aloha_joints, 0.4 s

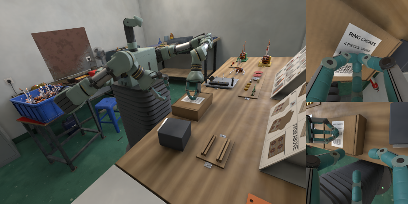R joints 84 65 -59 124 -100 88 -30, 434 -194 185, 26 57 -78, -32 -71 -62, 50, tips 0 -33 147, 28 16 147, -28 16 147. L joints 102 28 -100 108 -100 68 35, 480 2 79, 9 -40 -91, 90 -37 25, 0, tips 0 9 145, 6 -3 145, -7 -4 146. Torso joints 258. Base. Camera 874 -659 472, -67 59 -46, 71 68 -16
[1.781, 0.490, -1.752, 1.882, -1.748, 1.187, 0.609, 0.00, 0.000, 0.009, 0.145, 0.006, -0.003, 0.145, -0.007, -0.004, 0.146, 1.466, 1.128, -1.033, 2.165, -1.753, 1.530, -0.520, 0.35, 0.000, -0.033, 0.147, 0.028, 0.016, 0.147, -0.028, 0.016, 0.147, 0.258, 0.000, 0.000, 0.000]

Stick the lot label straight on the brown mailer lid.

[1.780, 0.491, -1.753, 1.896, -1.753, 1.186, 0.623, 0.00, 0.000, 0.007, 0.144, 0.005, -0.004, 0.145, -0.002, -0.003, 0.145, 1.474, 1.126, -1.038, 2.163, -1.760, 1.543, -0.523, 0.35, 0.000, -0.033, 0.147, 0.029, 0.016, 0.147, -0.028, 0.016, 0.147, 0.258, 0.000, 0.000, 0.000]
